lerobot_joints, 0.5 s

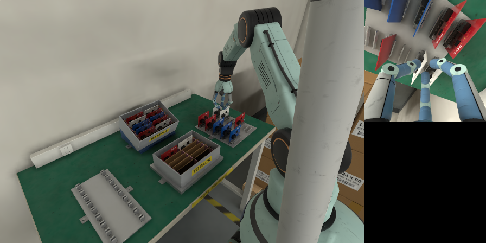R joints 39 42 77 7 54 -41, 446 -378 110, 0 0 -100, 100 -3 0, 20, tips 0 -18 146, 16 9 147, -16 9 147. Torso joints 256. Base. Camera -73 442 627, 59 -59 -54, -71 -70 -1
{"j1.pos": 39.2, "j2.pos": 42.2, "j3.pos": 77.4, "j4.pos": 7.3, "j5.pos": 53.7, "j6.pos": -41.5, "grip.pos": 14, "thumb_x.pos": 0.0, "thumb_y.pos": -17.6, "thumb_z.pos": 146.4, "index_x.pos": 15.5, "index_y.pos": 9.1, "index_z.pos": 147.0, "middle_x.pos": -15.6, "middle_y.pos": 9.2, "middle_z.pos": 146.7, "t1.pos": 256.3, "forward.pos": 0.0, "left.pos": 0.0, "turn_left.pos": 0.0}

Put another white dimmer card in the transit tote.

{"j1.pos": 41.8, "j2.pos": 47.2, "j3.pos": 68.1, "j4.pos": 6.8, "j5.pos": 58.0, "j6.pos": -43.3, "grip.pos": 14, "thumb_x.pos": 0.0, "thumb_y.pos": -18.2, "thumb_z.pos": 145.8, "index_x.pos": 15.4, "index_y.pos": 9.2, "index_z.pos": 147.0, "middle_x.pos": -15.7, "middle_y.pos": 9.4, "middle_z.pos": 146.6, "t1.pos": 256.3, "forward.pos": -0.1, "left.pos": 0.0, "turn_left.pos": 0.0}
